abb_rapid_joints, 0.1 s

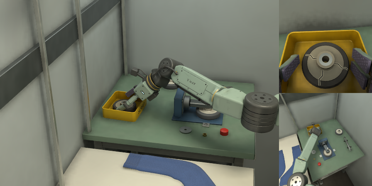R joints -32 93 88 80 119 54 -44, 994 -122 32, 72 -17 -67, -23 -97 1, 97. Torso joints 604. Camera 726 1209 766, 14 -88 -45, -99 -14 -3
MoveAbsJ [-32.4,92.7,88.1,79.9,118.5,54.2,-44.3], vmax, fine, tool0;
g_MoveTo 97.4;
Set_torso [604.2];

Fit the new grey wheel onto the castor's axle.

MoveAbsJ [-32.3,95.2,87.8,79.4,115.7,54.8,-43.6], vmax, fine, tool0;
